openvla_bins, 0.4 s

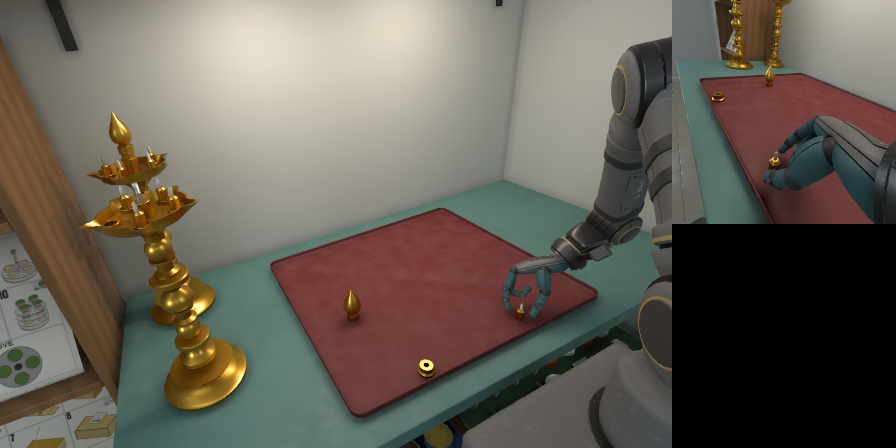R 345 157 684, -25 97 -2, -82 -20 54, 17, tips 13 18 105, 12 60 106, 5 37 62. Base. Camera 1378, -10 -88 -47

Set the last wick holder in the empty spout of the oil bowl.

128 128 128 128 128 128 42 128 131 128 128 125 128 128 128 128 128 128 128
